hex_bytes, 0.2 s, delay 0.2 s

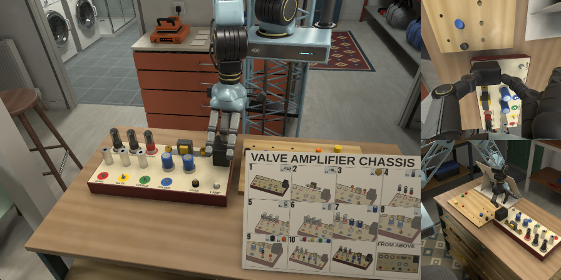R 32 537 729, -2 100 -6, -26 -6 -96, 40, tips 0 -33 176, 30 124 158, 0 30 178, -30 120 161. Base. Camera 708, -3 61 79, 100 5 0

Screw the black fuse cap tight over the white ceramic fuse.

90D69C9768117FF6CBBDB80080080080080E7EA800800800800800800800800800
